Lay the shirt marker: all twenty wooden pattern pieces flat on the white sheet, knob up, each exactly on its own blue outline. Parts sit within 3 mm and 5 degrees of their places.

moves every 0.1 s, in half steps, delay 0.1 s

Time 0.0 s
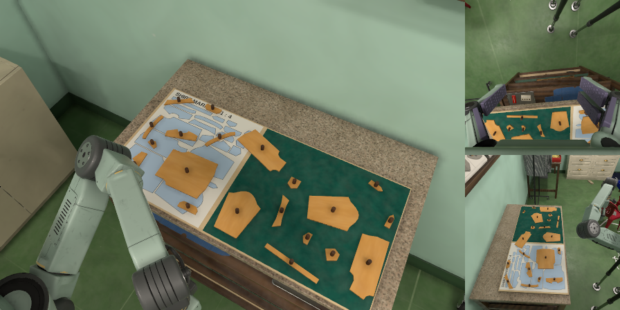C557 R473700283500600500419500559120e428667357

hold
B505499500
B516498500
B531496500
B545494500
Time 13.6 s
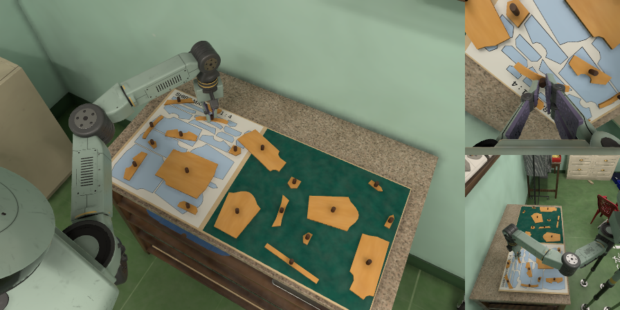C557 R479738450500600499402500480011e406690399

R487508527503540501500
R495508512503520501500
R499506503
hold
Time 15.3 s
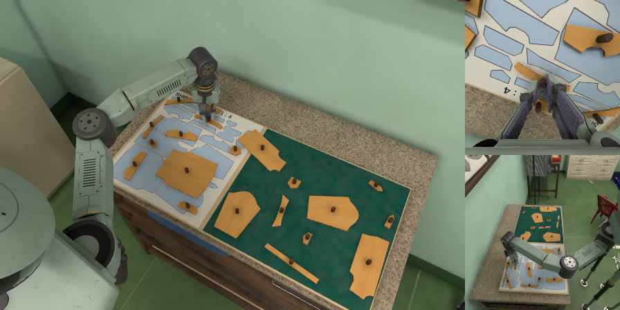C557 R477748455500600500400500507017e405696400

hold
hold
hold
R500492500
R500484500
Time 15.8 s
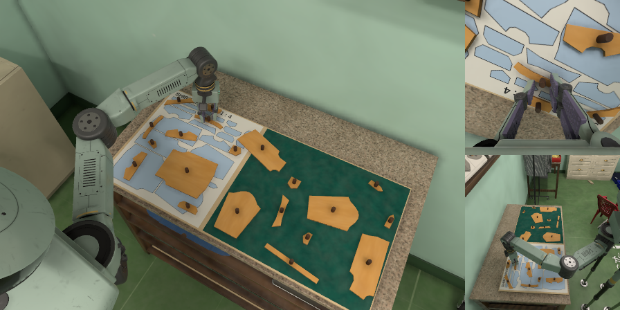C557 R477748455500600500400500507028e405696400

R496472502500498500500
R492466506
R474466520500494500500
R454470534500490500500
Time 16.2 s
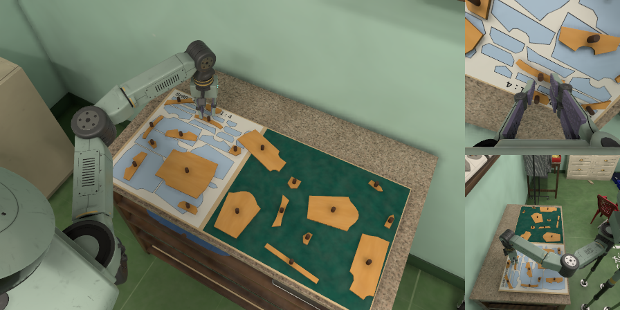C557 R475742456500600500400500505028e406693400

R434480551500486500500
R420492563500484500500
R415504567500484500500
R420510563500484500500
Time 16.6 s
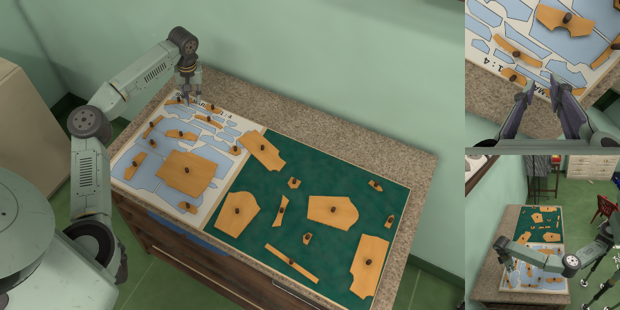C557 R463738466500600500400500496028e404691399

R437514549501486502500
R459514534501490502500
R478512518
R492508506
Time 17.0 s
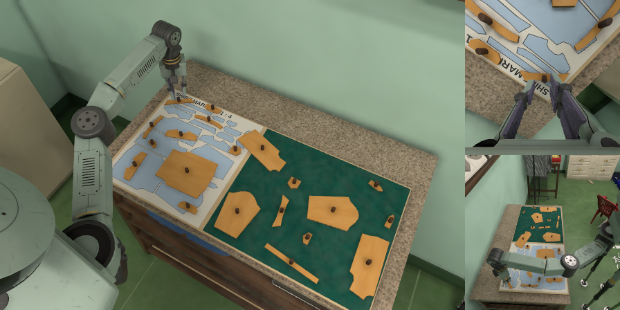C557 R448741478500600499401500485028e405693400

hold
hold
hold
hold
R498510501
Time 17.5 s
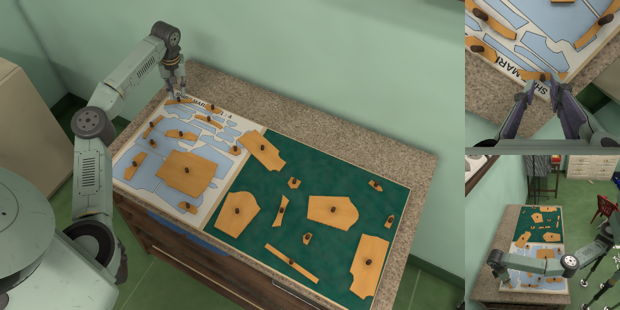C557 R448742478500600500401500486028e405693400

R498520501
R500526500
R500524500
R500516500
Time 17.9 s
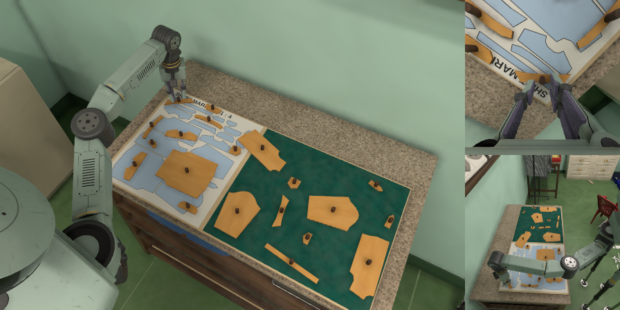C557 R448746478500600500401500485028e405695400

R500510500500500500472
hold
hold
hold
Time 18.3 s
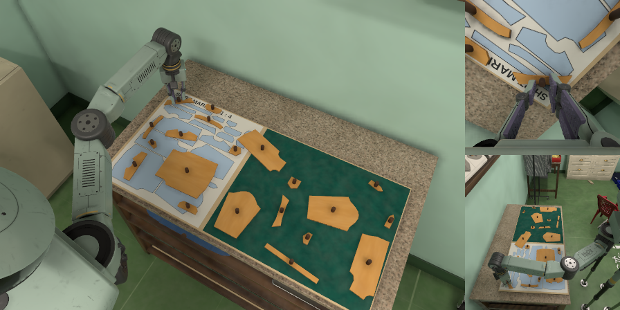C557 R448748478500600500401500485021e404696400

hold
hold
hold
hold
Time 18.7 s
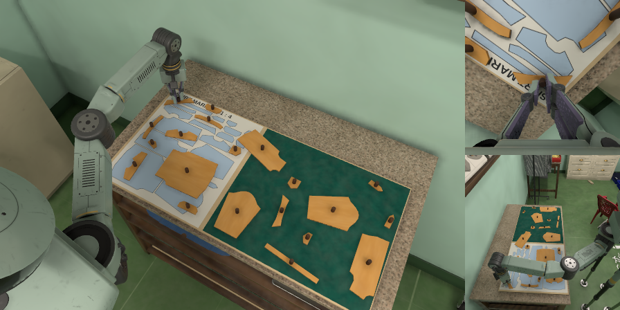C557 R448748478500600500401500485011e404696400

R500498500
R500490500
R500480500
R502468499
R504460496500502500500
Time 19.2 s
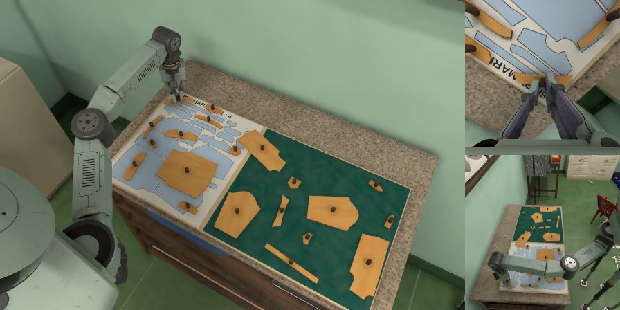C557 R448746478500600500401500485011e404695400

R517460480500512500500
R534464461500524500500
R557476435500540500500
R576490415500552500500
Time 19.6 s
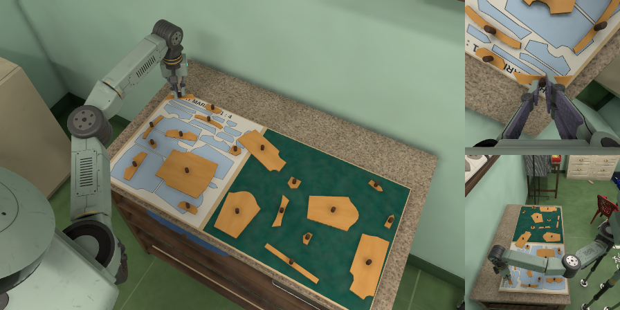C557 R452737474500600500400500495011e403691399

R581502408498556501500
R575510413497552499500
R555514436497538499500
R534516461497524499500
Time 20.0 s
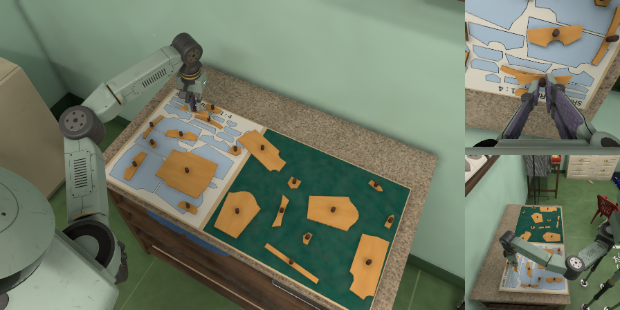C557 R468737455499600501406499533011e399690398

R516512483497510499500
R507510496
hold
hold
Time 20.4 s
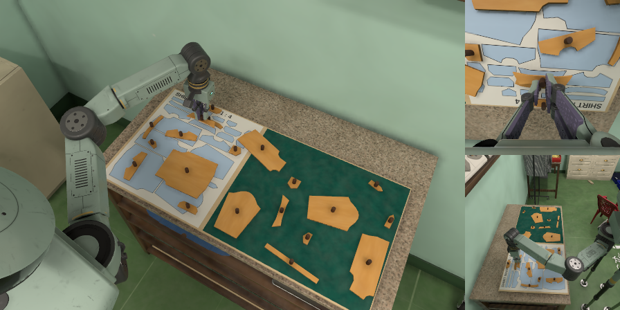C557 R472740450500600500410500543011e400692398

hold
R498510501
R500522500
R500530500
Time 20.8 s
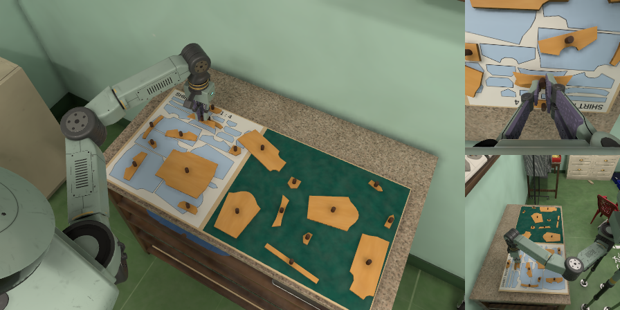C557 R472741450500600500410500543011e400692398

R500530500500502500500
R500526500
R500518500
R500508500
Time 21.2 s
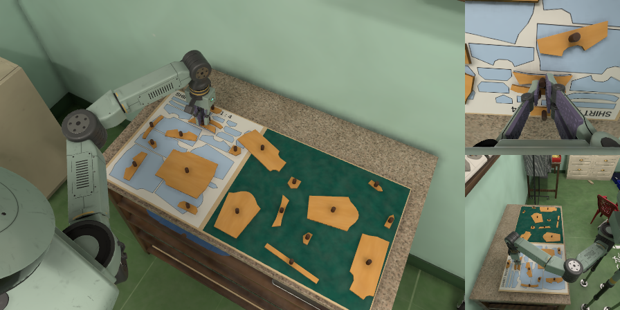C557 R472747450500600500410500544011e399695399

R500504500500500500517
hold
hold
hold
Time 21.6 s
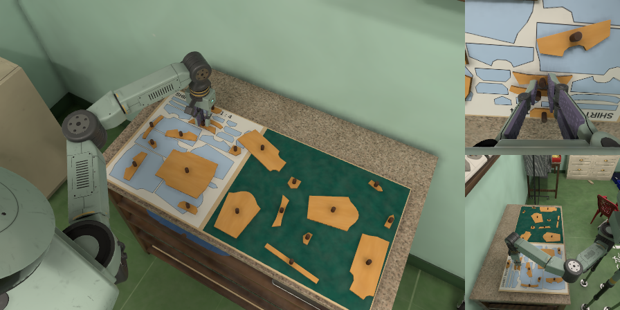C557 R472748450500600500410500544023e399696399

hold
hold
R500498500
R500492500
R500484500
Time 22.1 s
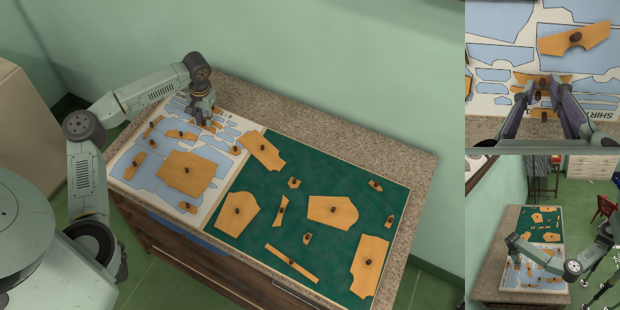C557 R472748450500600500410500544028e399696399

R496474497
R490466494
R471464479
R451470460
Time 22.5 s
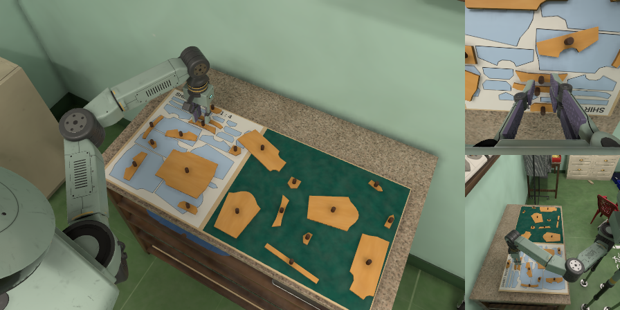C557 R471742449500600500410500544028e398693398

R427480445
R411490430
R401496424
R401500422
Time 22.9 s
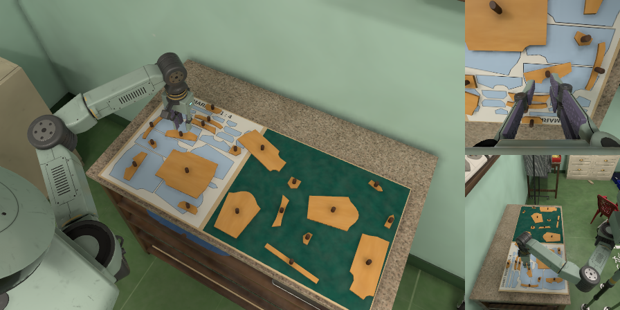C557 R454738436500600501410500544028e381691391

R401502422
R401502422
R407506426
R410512429
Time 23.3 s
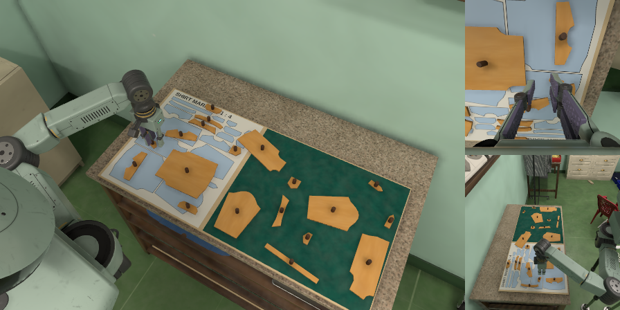C557 R433738420500600501410500544028e359692376

R429514444
R452514462
R473514478
R489508492
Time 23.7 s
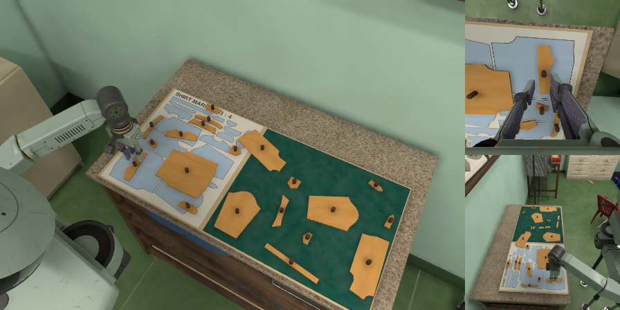C557 R419741409500600501410500544028e346696360

R497504499
hold
hold
hold
R500510500
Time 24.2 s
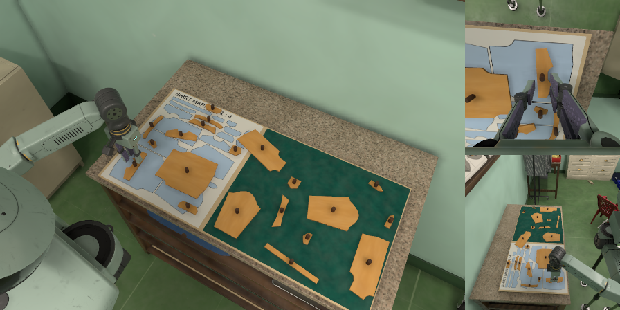C557 R418742409500600500410500544028e345697359

R499520498
R499524498
R500522500
R500518500
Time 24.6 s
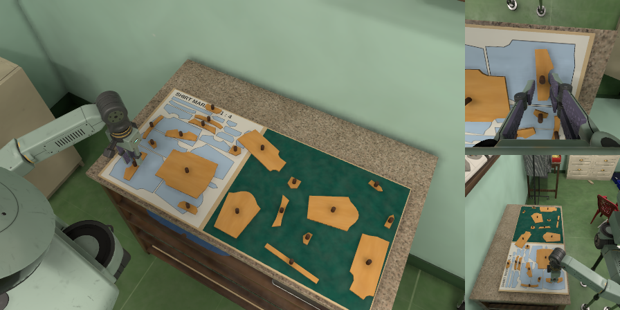C557 R418745409500600500410500544028e345698359

R500510500500500500472
R500504500
hold
hold
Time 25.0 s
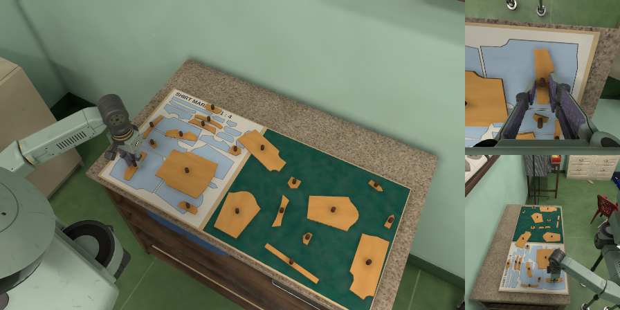C557 R418748409500600500410500544020e344700359

hold
hold
R500498500
R500490500
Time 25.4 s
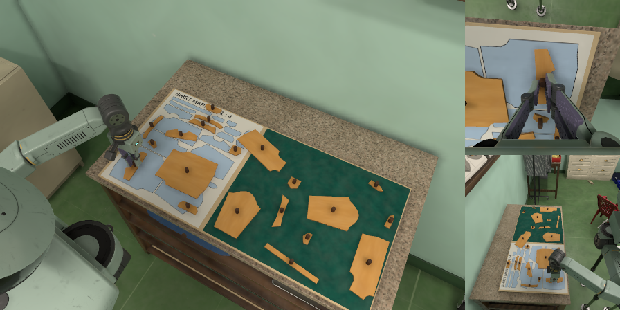C557 R418748409500600500410500544011e344700359

R500480500
R501468502500498500500
R503460505500496500500
R511460521500484500500e514454511
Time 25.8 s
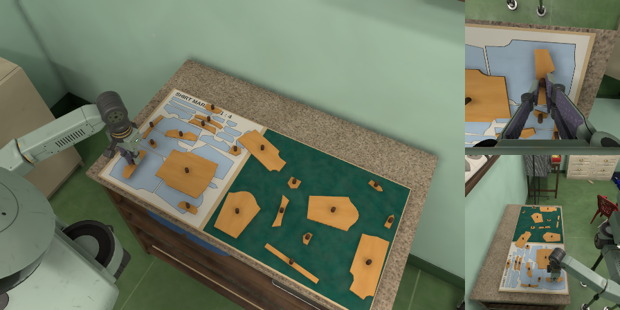C557 R418744409500600500410500543011e345698359

R520464544500468500500e527438522
R535476574500446500500e547448548
R548488599502428499500
R554496612502418499500
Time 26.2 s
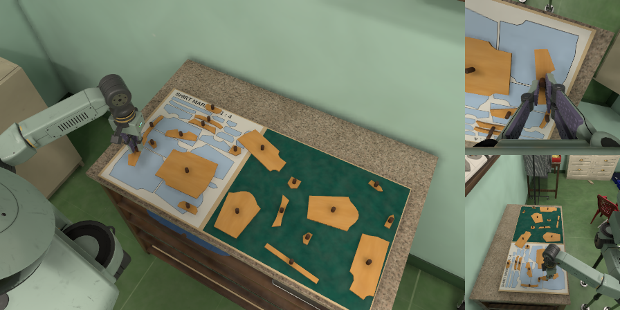C557 R422737416500600500404500526011e351687365

R556500615503414501500
R554502616503414501500
R554504616503416501500
R553508610503418501500
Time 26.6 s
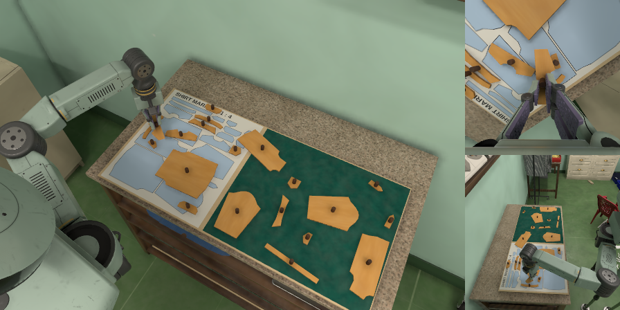C557 R435736443500600499409499458011e370683382

R547512597504426500500
R533514571504446500500
R521516546503466501500
R509514522503486501500
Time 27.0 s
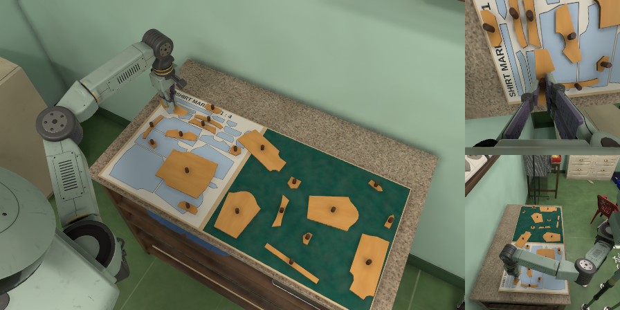C557 R445737462500600499440499420011e389684393

R503510505502496499500
R498506501
hold
hold
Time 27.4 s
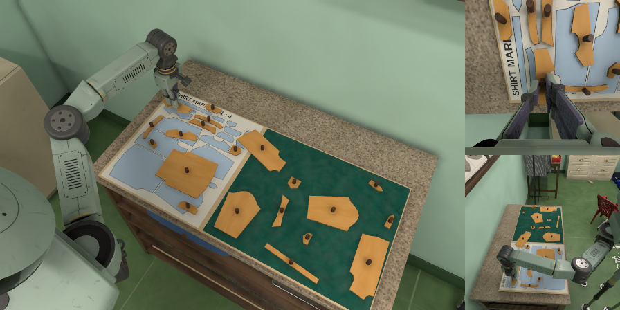C557 R446740466500600500448500414011e392686394

hold
R500510500
R500522500
R500530500
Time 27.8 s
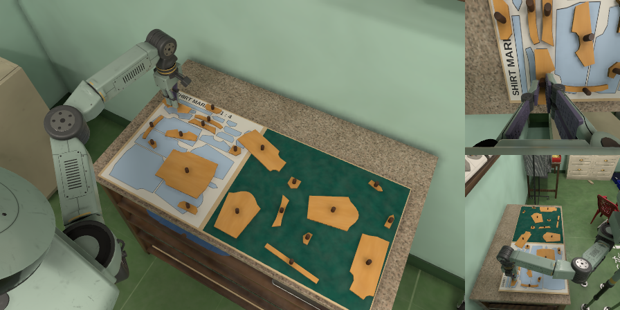C557 R446740466500600500448500414011e392686394

R500530500
R500524500
R500516500
R500510500
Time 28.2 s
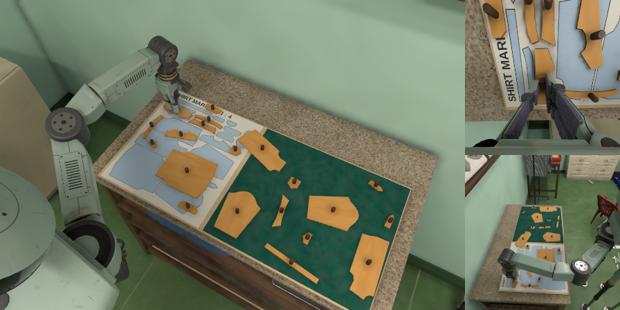C557 R446747466500600500448500414011e391689395

R500506500500500500517
hold
hold
hold
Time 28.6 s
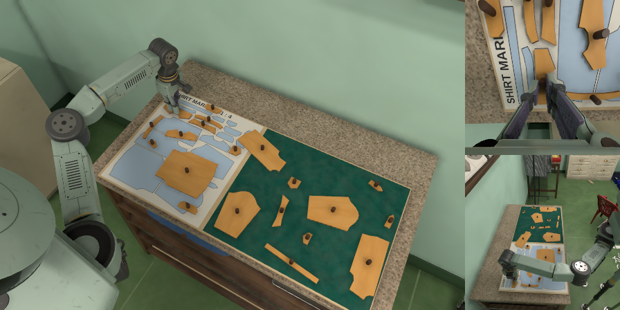C557 R446748466500600500448500414012e391689395

hold
hold
R500498500
R500492500
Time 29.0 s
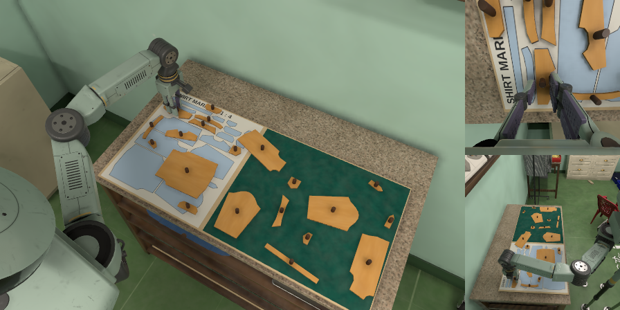C557 R446748466500600500448500414028e391689395

R499486498
R496478497
R492470493500496500500
R477468476500488500500
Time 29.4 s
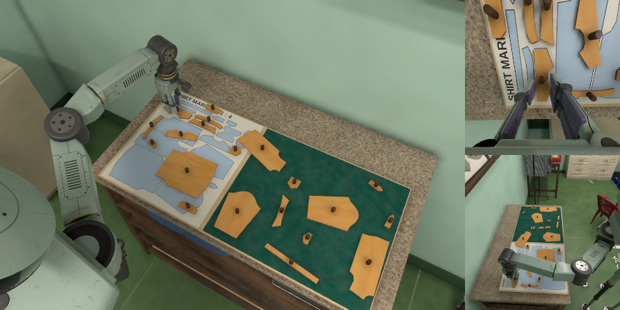C557 R446744465500600500448500414028e390688394

R458472456500482500500
R438484439500474500500
R432496431500470500500
R441506440498474501500
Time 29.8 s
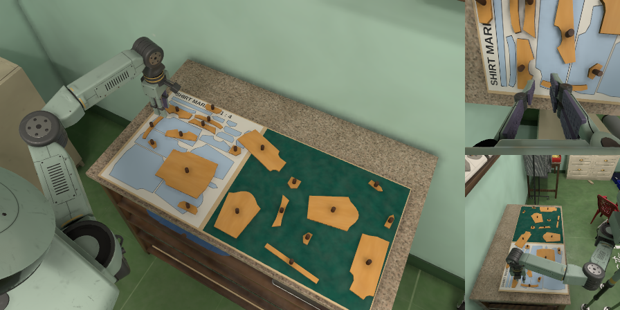C557 R436740455500600501463501407028e379683388

R458510456498482501500
R478510478497490499500
R492508493
hold
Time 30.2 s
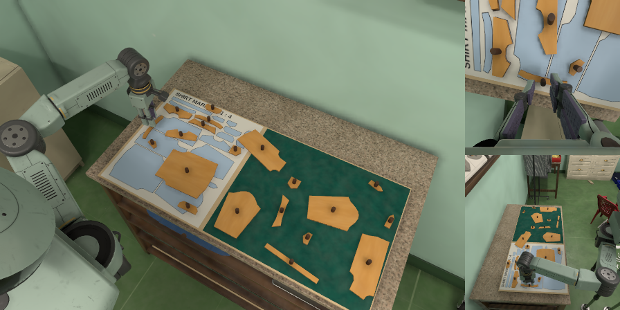C557 R428741448500600500474501404028e368682380

hold
hold
R500510500
R502520499
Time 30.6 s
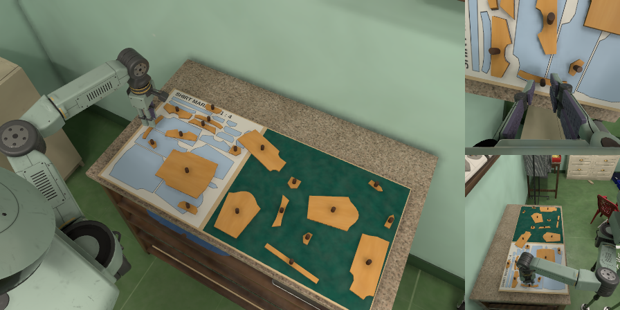C557 R428742448500600500474500404028e368682380

R502526499
R500524500
R500518500
R500510500500500500472
